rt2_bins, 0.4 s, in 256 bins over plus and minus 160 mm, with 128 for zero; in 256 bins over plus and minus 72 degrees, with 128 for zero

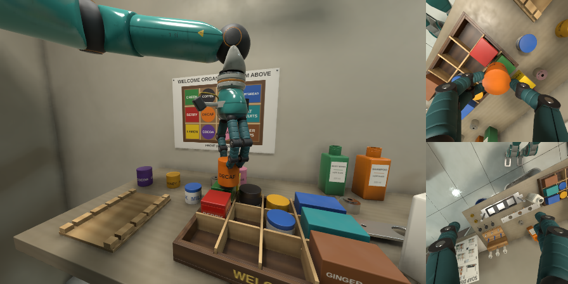R 476 -305 427, 0 0 -100, 0 100 0, 126, tips 0 -75 146, 12 74 147, -12 74 147. L 445 236 136, 0 1 -100, 52 86 1, 41, tips 0 30 145, 12 -28 146, -12 -28 146. Base. Head 40 8. Camera 178 60 217, 76 64 -14, 64 -77 0

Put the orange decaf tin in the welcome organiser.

0 128 128 128 128 128 128 0 128 128 128 128 128 128 128 128 128 106 88 128 128 127 126 202 128 128 128 128 128 128 128 128 128 128 128 128 128 128
